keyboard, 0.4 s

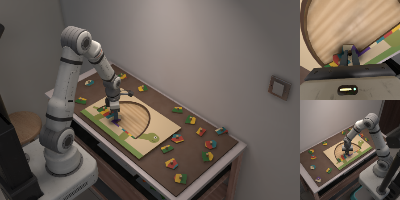R -214 1227 1353, 0 100 0, 12 0 -99, 11. Base. Camera 2068, -2 64 77, 100 3 0

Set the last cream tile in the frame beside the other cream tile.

> r1 z10
